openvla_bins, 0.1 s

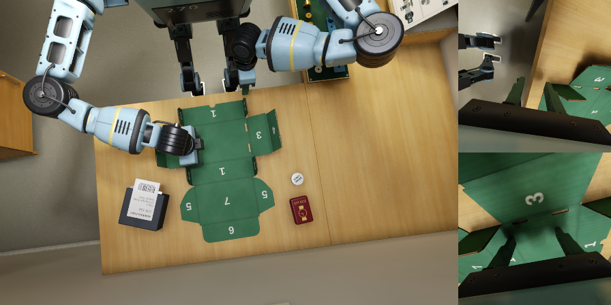R -101 -9 941, 21 10 97, -13 -98 13, 80. L 49 -223 949, 2 33 94, 13 93 -33, 40. Base. Camera 1827, 0 -13 -99

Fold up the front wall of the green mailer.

128 128 128 128 128 128 185 128 128 128 128 128 128 92 128 128 128
